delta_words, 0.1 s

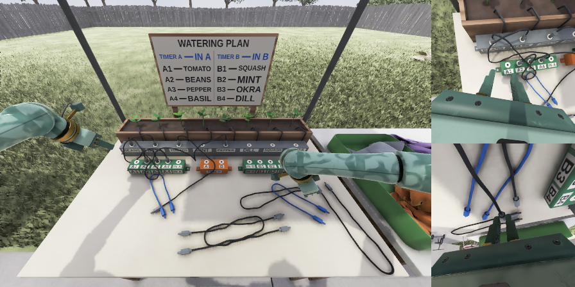R 360 510 288, 57 82 4, -4 -2 100, 13. L -420 379 399, 16 87 47, 94 1 -34, 34. Base. Head 0 43. Camera 574, 0 68 73, 100 0 0

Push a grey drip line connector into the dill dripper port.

R left 21 up 29 away 19 cw 10 tipleft 10 close 13 L right 0 B500500500
